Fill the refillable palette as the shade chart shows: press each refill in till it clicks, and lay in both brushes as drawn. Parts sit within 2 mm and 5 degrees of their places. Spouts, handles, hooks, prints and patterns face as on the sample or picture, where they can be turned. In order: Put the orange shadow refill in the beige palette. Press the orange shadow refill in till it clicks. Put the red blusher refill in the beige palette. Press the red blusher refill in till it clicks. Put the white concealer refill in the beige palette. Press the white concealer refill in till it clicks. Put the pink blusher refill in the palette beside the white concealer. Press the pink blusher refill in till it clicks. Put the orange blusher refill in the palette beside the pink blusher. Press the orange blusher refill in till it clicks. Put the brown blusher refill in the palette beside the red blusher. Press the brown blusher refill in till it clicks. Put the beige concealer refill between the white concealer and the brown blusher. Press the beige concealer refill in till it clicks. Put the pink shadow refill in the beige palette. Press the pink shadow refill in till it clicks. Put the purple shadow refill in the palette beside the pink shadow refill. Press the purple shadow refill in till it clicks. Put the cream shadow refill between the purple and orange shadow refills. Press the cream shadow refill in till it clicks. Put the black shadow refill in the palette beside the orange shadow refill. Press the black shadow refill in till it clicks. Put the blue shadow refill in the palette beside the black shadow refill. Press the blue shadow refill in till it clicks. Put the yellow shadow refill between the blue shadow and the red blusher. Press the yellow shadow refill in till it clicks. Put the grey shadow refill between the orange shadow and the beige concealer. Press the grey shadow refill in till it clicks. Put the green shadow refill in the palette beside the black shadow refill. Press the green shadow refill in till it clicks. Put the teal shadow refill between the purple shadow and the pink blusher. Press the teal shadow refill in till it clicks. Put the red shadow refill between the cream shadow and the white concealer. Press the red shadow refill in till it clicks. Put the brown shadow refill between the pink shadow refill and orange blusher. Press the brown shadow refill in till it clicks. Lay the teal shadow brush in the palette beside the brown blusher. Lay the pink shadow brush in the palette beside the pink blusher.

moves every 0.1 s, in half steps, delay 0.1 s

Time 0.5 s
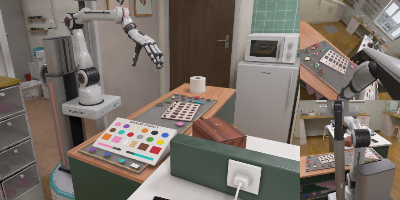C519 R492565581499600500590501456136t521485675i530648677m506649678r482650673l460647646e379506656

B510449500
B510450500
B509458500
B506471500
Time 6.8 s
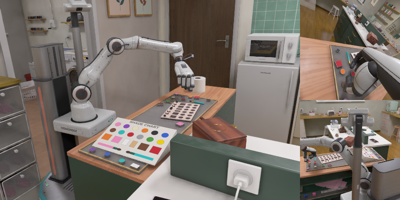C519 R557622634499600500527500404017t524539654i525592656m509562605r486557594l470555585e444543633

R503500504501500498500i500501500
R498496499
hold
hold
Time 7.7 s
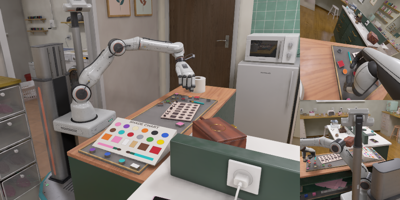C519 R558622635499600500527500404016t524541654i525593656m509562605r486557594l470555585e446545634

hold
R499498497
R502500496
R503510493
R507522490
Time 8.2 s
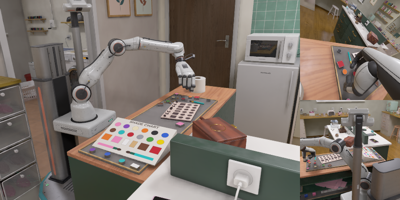C519 R558622634499600500527500404016t524541654i525593656m509562605r486557594l470555585e446545634

R507530490
R504532491
R503530495498500499500
R500526496
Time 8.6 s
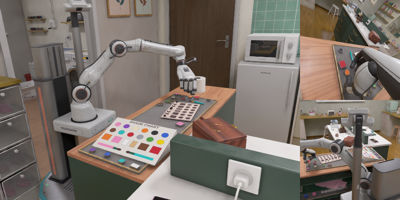C519 R560628632499600500527501404016t524541654i525593656m509562605r486557594l470555585e448547634

R498518499
R498512499
R498508499
R498508499
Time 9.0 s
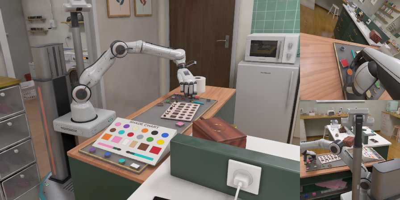C519 R561633632499600500527500404016t524541654i525593656m509562605r486557594l470555585e449548634

R498508499
R498508499
R496504498
R496502500
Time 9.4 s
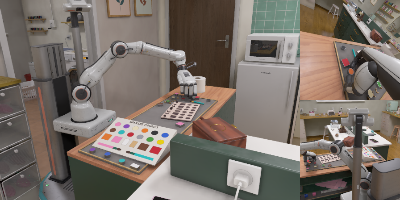C519 R561635632500600499527500404016t524541654i525593656m509562605r486557594l470555585e450548634

Ri499500501
hold
Rt500501500
R496502498t500504499i500497499m500500497r500501497l500501498
R495502497502498501500t501507498i501494498m500499495r500500496l501500496
R495502497t501507498i501494498r500500496l501501496
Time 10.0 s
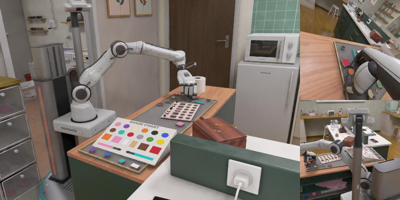C519 R561635632500600499527499404013t524543654i525591655m509562604r486557592l470556583e450548634

R496500498500500500500i501495499m500500495r500500496l501501496
Rt500504499m500500495r500500496l501501496
Ri500496499r500500496
R497494501t500505499i500495499m500500496r500501496l500501497
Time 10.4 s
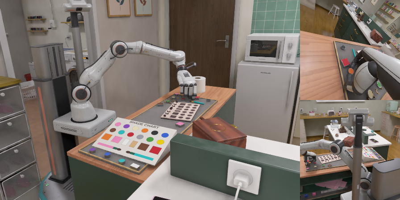C519 R560635631499600500527500404008t525546653i525589654m509562597r486557587l470557578e449548634

R496488498m500500496r499501496l500501497
R495480487i501494499m500500496r499501496l500501497
R494474471t501506498m500501496r499501497l500501497
R491474445i501494498r500502497
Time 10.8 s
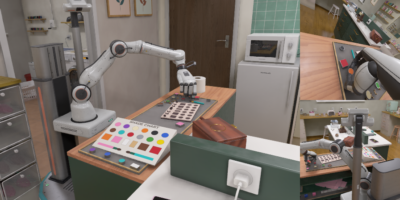C519 R560633630499600500527500404007t524546654i525588655m509562592r486558582l470558574e449547633

R487480423
R485486409i501493498m500501499r500502499l500501499
R483492404
R484496402
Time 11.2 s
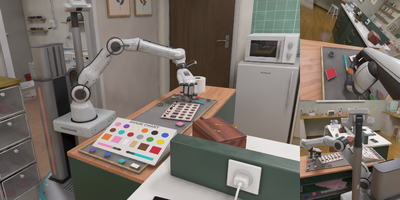C519 R557630610499600500528500404008t525546654i525587656m509564590r486560580l469560572e444541625

R483498404
R483498404
R483496406498502499500
R485496405
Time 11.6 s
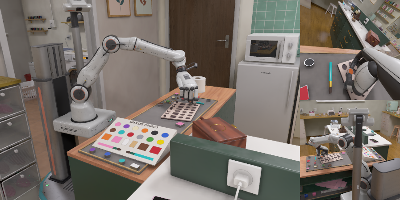C519 R555630592499600501527501404008t525546654i525587656m509564589r486560580l469560572e441538619

R483496404
R484498408
R486498418
R490498438
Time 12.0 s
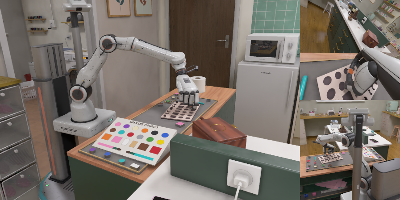C519 R552630572499600501527501404008t525546654i525587656m509564589r486560580l469560572e439537612

R492496461
R497496483
hold
hold
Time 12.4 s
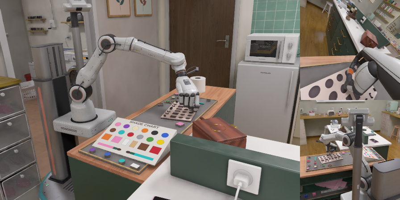C519 R551629564499600500527500404008t525546654i525587656m509564589r486560580l469560572e438536609

R497498501
hold
hold
R498502499
R496508498
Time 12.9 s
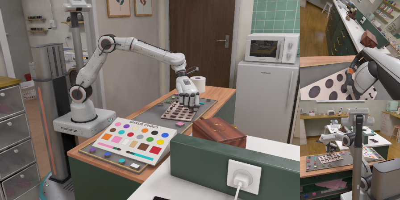C519 R551629564500600500527500404008t525546654i525587656m509564589r486560580l469560572e438536609

R496512500
R496510500t501505499i501495498r500501499
R498508499t500502499i500498499r500501500
R498504499t500499500i500501500r500499500
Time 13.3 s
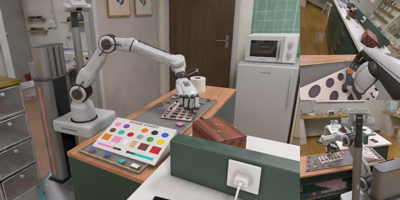C519 R550632564500600500527500404008t525546654i525587656m509564589r486561580l469560572e438537609

Rt500499500i500501500r500499500
Rt500498500i500502500
R498500499t500498500i500502500
R498498499
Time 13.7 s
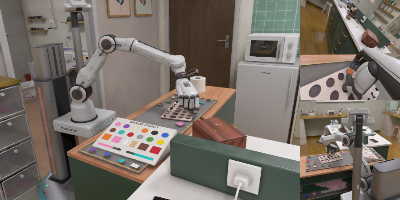C519 R550632564500600500527500404011t524544654i525589656m509564589r486560580l469560572e439537609

R498486499i499502500
R496474498t500504501i500498501m500498516r500497514l501496512
R496476498t500506500i500496500
R498484499t500505500l501497510
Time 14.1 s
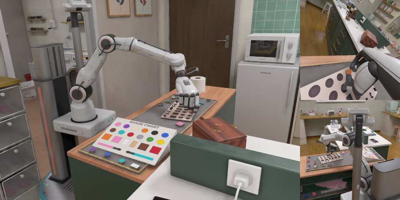C519 R550629564500600500527500404009t524545655i525590656m509561598r486557587l469557579e438536609

Rt500503500i501495500
R498494499t500502500i501495500
R498498499
R498500499t500503500i500495500
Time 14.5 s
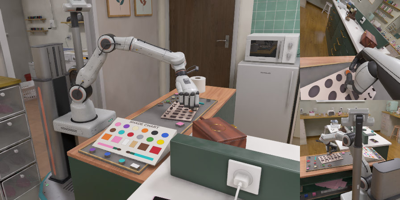C519 R550628564500600500527500404002t524549655i526584657m509562605r486557594l470555584e438536609

R498502499t500503500i500495500
R498502499t500503500i500495500
R498504499t500504500i501495500
R496504500t500504500i501495500
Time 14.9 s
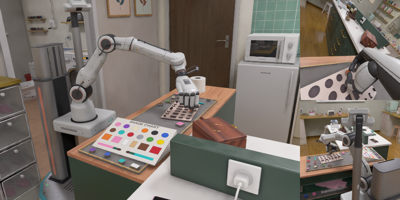C519 R551629564499600500527500404000t524552655i526579657m509562605r486557594l470555584e438536609

R496508500t500504500
R498510499t500504500
R498514499t500504500
R498520499t500502499i500498499m499500499
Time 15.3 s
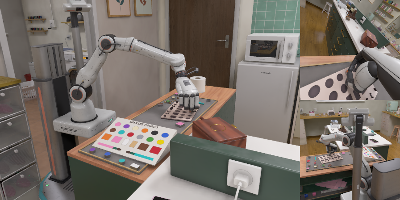C519 R550631564500600500527500404000t524557655i527575656m509562605r486557594l470555584e438536609

R498524499t501504498i501495498m500500496r500501496l500501497
R497530501501500503500t501506497i501493497m500499495r500500496l501501496
R497530501m500500495r500500496
Rm500500495r500500496l501501496
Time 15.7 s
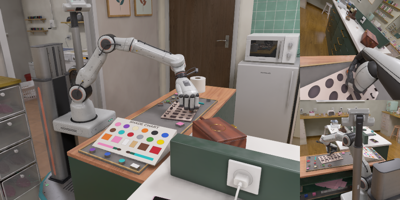C519 R551631564501600500527500404000t524557653i527573654m509561601r486557590l470556581e438536609

Rm500500496r500500496
Rm500500496r500501496l500501497
Rm500500496r499501496l500501497
R495520502
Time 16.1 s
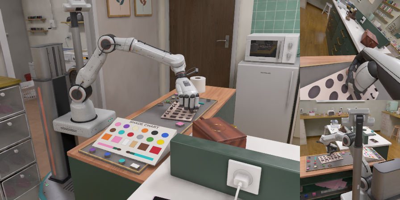C519 R551631564501600500527499404000t524557653i527573654m509562596r486558585l470557577e438537608

R495512502m500500497r500501497l500501498
R495500502t501500500i499502501m500500501r500500501l501499501
R496488503t501488501i498514502m500500507r500501505l501498505
R500484513500496500500t500481503i498518501m500500507r500499505l500499504
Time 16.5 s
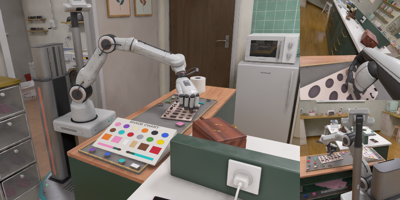C519 R550631564499600500527500404000t524556653i527574655m509561594r486558584l470558576e438537609

R505482527500488500500t500482501i498516500l500499503
R512490550500478500500i498512500m500500503r500500503l500500502
R521496572500470500500m499500506r500500503l500500502
R524500584500466500500r500500503l500500502
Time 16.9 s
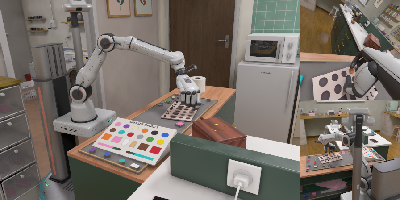C519 R553628572499600500538500408020t524537655i524595656m509561601r486558589l469556581e437535610

R526498590500464500500r500500503l500500502
R524498591501462498500r500500503l501500502
R525498592503462499500
R525498592503462499500l501499501
